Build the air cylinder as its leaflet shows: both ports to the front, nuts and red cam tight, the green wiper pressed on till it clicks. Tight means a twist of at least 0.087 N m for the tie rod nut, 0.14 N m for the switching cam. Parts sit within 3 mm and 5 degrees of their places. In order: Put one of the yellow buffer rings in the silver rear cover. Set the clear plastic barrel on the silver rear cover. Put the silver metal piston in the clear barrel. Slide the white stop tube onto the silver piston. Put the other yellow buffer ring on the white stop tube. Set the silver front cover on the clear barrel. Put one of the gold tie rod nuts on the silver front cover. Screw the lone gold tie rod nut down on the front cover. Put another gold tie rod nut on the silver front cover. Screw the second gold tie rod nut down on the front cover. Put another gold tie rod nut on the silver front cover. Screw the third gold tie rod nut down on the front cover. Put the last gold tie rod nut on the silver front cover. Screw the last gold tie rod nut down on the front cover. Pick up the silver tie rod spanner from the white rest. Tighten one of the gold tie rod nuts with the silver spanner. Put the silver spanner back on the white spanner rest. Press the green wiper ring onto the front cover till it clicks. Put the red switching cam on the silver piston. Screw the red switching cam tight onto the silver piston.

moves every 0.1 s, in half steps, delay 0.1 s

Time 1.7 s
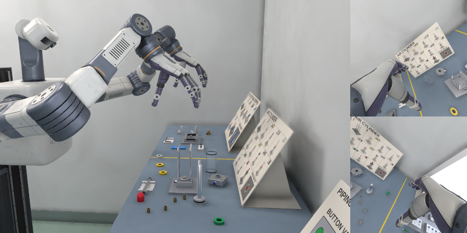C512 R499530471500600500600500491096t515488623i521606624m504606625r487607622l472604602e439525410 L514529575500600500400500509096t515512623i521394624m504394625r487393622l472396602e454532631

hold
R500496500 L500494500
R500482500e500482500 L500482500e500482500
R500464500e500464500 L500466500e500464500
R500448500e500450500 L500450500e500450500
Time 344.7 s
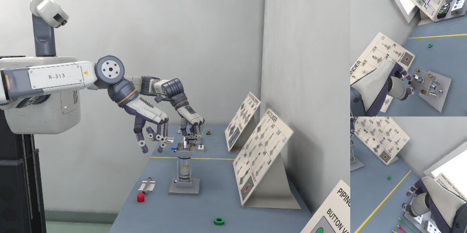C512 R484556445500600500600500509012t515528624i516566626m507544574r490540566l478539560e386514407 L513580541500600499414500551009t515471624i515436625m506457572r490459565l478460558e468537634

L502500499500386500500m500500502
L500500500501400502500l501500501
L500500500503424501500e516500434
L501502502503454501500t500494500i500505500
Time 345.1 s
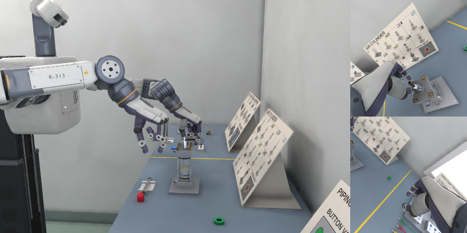C512 R484556445500600500600500508012t515528624i516566626m507544574r490540566l478539560e386514407 L513580540500600498400500494009t515471625i515436625m506457574r490459566l479460559e471539623

L499500503503476501500
Lt500494500i501505500
Lt500497499
L500500500500510500500t500493498i501507498m500500499r500500499l500500499
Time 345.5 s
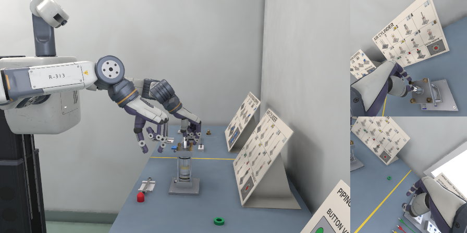C512 R484556445500600500600500509012t515528624i516566626m507544574r490540566l478539560e386514407 L513580541500600499402500479001t515465625i516441626m506457574r490459566l479460559e472539618

L500500500500522500500t501489496i502510496m500500497r500500497l500500497
L501500502500546500500t501489496i502511496
L501500502500576500500t501489496m500500497r500500497l500500498
L501500502500600500500m500500497r500500497l501499498e480490575
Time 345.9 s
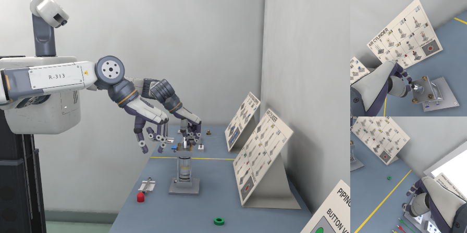C512 R484556445500600500600500509012t515528624i516566626m507544574r490540566l478539560e385514407 L513580541500600500400500506000t515463624i517443625m506457571r491460562l479460556e471538625

L500500500500610500500m500500497l501499498
L502500499499610498500m500500497r499500497l500499498
L502500499497606499500e485486543
L502500499497600499500t501490497m500500497r500499497l500500498
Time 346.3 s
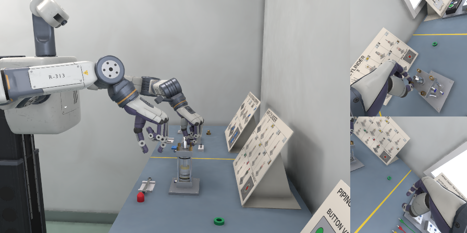C512 R484556446500600500600500509012t515528624i516566626m507544574r490540566l478539560e385514407 L513580541500600501423500564000t515463624i517443625m506456568r490460559l479459554e468537634

L502498499498596501500
L502498499498596501500m500500497r500499498l500499498
L500500500500598500500
L499500498499602498500
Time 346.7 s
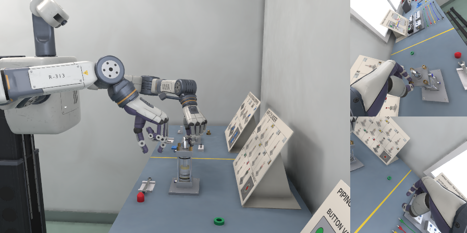C512 R484556445500600500600500508012t515528624i516566626m507544574r490540566l478539560e385514407 L513580541500600500476500597000t515463624i517443625m507456564r490459557l478458552e468536635

L499500498497592499500m500499499r500499499e518506440
L499498498497568499500
L497498499500538500500t500495499i500504499
L497500499502512499500t500500499i500499500m500501501r500501501
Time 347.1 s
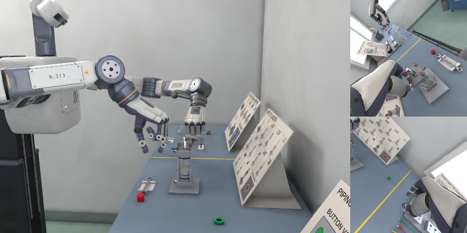C512 R484556445500600500600500509012t515528624i516566626m507544574r490540566l478539560e386514407 L513580541500600499530501595000t515464624i517443625m507455563r490458556l478458551e471538624

L497500499500492500500t500502500i500497500
L499500498500476500500t500503500i500495500
L500500500500450500500t501503500
L500500500502422499500i500498500
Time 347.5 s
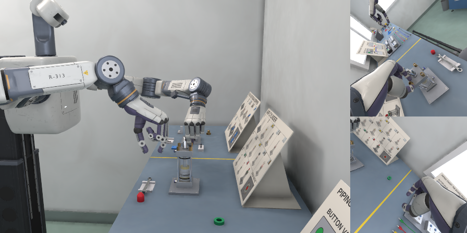C512 R484556445500600500600500509012t515528624i516566626m507544574r490540566l478539560e385514407 L513580541500600499522501598004t515467624i517439625m507456564r490459557l478458551e471538626

L499500503500404500500e483478562
L498498501498402501500t500501500i499500500m500500502r500501502l501502502
L500500500498402501500t499501500i499499500m500500507r499499504l500501502e492486527
L501500497498402501500r500501505l500502505
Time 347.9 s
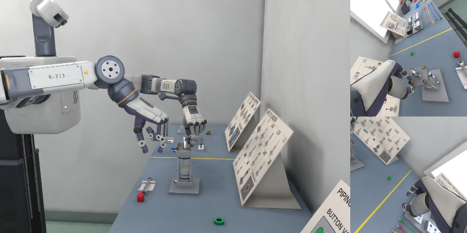C512 R484556446500600500600500509012t515528624i516566626m507544574r490540566l478539560e385514407 L513580541500600500456500590007t516469624i516438625m507457567r490459559l478459553e467534637

L501500497500400500500t499501500i499499500m500500503
L502500499500398500500t500501500m500500502r500500502
L502500499500392500500m500500502r500500502l500500502
L502502499500388500500r500500502
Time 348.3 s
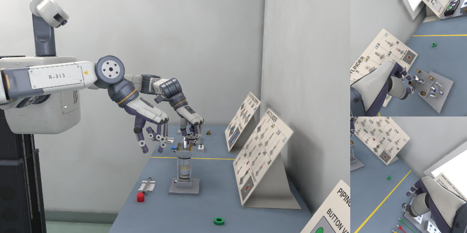C512 R484556445500600500600500509012t515528624i516566626m507544574r490540566l478539560e386514407 L513580541500600499414500551008t515470624i515437625m507457571r490460563l478461557e468534635

L500500500500390500500m499500502r500500502l501500502
L500500500503412501500m499500502r500500502e519502427
L500500500503440501500t500496500i500504500l501500501
L501500502503464501500l500500501
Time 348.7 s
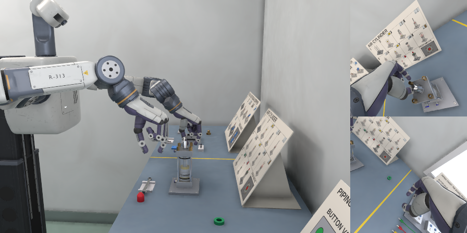C512 R484556445500600500600500508012t515528624i516566626m507544574r490540566l478539560e386514407 L513580541501600499401501486007t515469624i515437625m506457574r490460566l479461559e472536620

L499500503501482502500t500496500i501504500
L499500503501494502500t500496500i501504500
L500502500501504502500t500499500i500501500
L500502500500518500500t500495498i500505498m500500499r500500499l500500499
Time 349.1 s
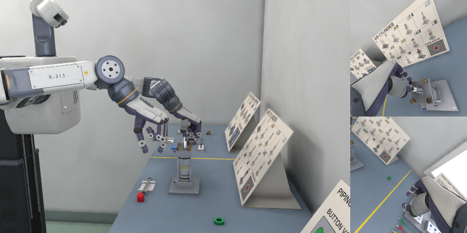C512 R484556445500600500600500509012t515528624i516566626m507544574r490540566l478539560e386514407 L513580541500600499402500479001t515465624i516442625m506457574r490460566l479461560e473536618

L500500500500532500500t501491497i501509497m501500497r500500497l500500497
L499500503500560500500t501490497i502510497l501500497
L501500502500588500500m500500497r500500497e483490572
L501500502500608500500m500500497r500500497l501499498
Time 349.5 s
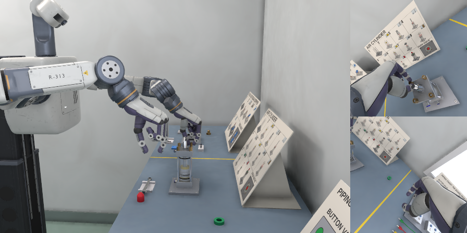C512 R484556445500600500600500509012t515528624i516566626m507544574r490540566l478539560e385514407 L513580541500600500401500514000t516464624i517443625m507457571r490460563l479461557e471536627

L500500500499612498500m500500497l501500498
L500500500497608499500m500500497r500500497l500500498e482486553
L500500500497600499500m500500497l500500498
L500498500497596499500m500500497r500499497l500500498
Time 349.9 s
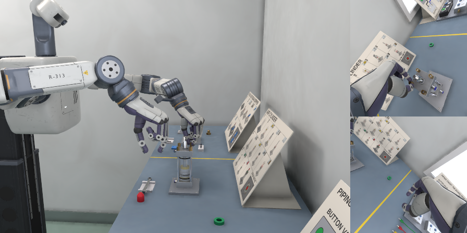C512 R484556445500600500600500509012t515528624i516566626m507544574r490540566l478539560e385514407 L513580541500600500428500570000t515463624i517443625m507457567r490460560l479460554e468534635

L500500500497594499500
L502500499498596501500i501510496m500499498l500499498
L502500499500600500500m500499498r499499499
L499500498500602500500
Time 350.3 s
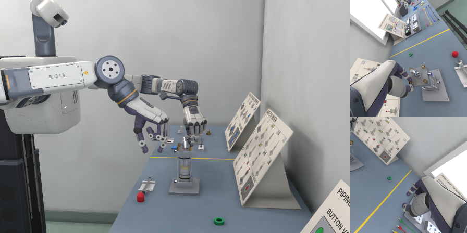C512 R484556445500600500600500508012t515528624i516566626m507544574r490540566l478539560e386514407 L513580541500600500490500599000t516463624i516443625m507456564r490459557l479459552e469536633

L499498498499584498500e517504443
L497500499499556498500m500499499r500499499l500499499
L498498501500530500500
hold
